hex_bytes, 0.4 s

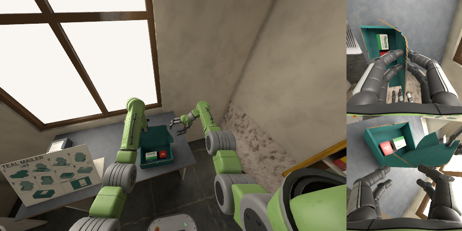R 11 662 518, -71 70 -13, -71 -68 20, 59, tips 19 -37 147, 18 37 146, -18 37 147, -18 -37 147. L -195 613 482, -4 98 20, -18 -21 96, 1, tips 18 8 147, 18 -8 148, -18 -8 148, -18 9 147. Base. Camera 888, 0 71 71, 100 0 0

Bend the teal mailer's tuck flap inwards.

80C8027FC8008008008868008008008008008008008008008008008008056D283C2277F77F7FFF8016B37418009C36D58009866E280067E6DF800800800
